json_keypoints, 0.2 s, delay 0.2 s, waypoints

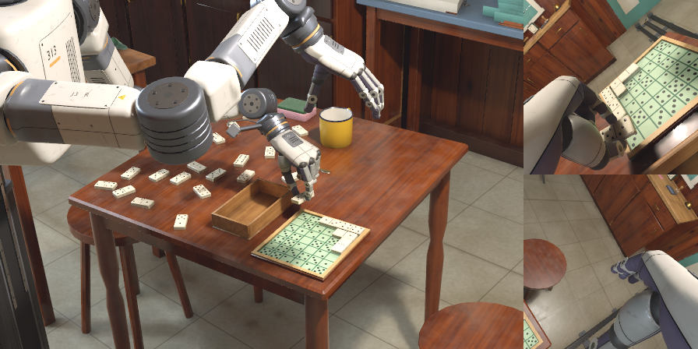R 625 17 375, 0 0 -100, 100 0 0, 96, tips 15 -12 123, 21 106 124, 4 106 125, -13 107 122, -28 104 102. L 528 231 65, 16 -13 -98, -78 59 -20, 11, tips 15 -28 124, 16 -63 125, 7 -45 63, -10 -42 56, -22 -42 51. Base. Camera 687 -1289 983, -14 86 -49, 99 13 -5
{"right": {"points": [624.7, 17.2, 494.6, 566.7, 17.1, 374.6, 682.7, 17.1, 374.6], "thumb": [14.9, -12.0, 123.1], "index": [21.1, 105.6, 124.2], "middle": [3.9, 106.3, 125.3], "ring": [-12.6, 106.7, 121.6], "little": [-28.1, 104.4, 102.2]}, "left": {"points": [508.5, 246.8, 182.1, 515.6, 240.7, 61.5, 539.7, 222.2, 67.8], "thumb": [15.1, -27.9, 124.1], "index": [15.7, -62.9, 125.4], "middle": [6.6, -44.9, 63.0], "ring": [-10.4, -42.4, 56.1], "little": [-22.0, -42.1, 51.0]}, "base": [0.0, 0.0, 0.000]}

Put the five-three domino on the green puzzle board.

{"right": {"points": [624.6, 16.9, 494.5, 566.7, 16.9, 374.5, 682.7, 16.9, 374.6]}, "left": {"points": [559.4, 133.7, 166.3, 579.3, 123.6, 48.0, 596.6, 115.0, 53.3], "thumb": [16.4, -38.8, 121.4], "index": [17.4, -52.7, 121.6], "middle": [6.6, -45.0, 62.9], "ring": [-9.6, -41.9, 56.5], "little": [-21.6, -42.1, 51.1]}, "base": [0.1, -0.1, 0.000]}
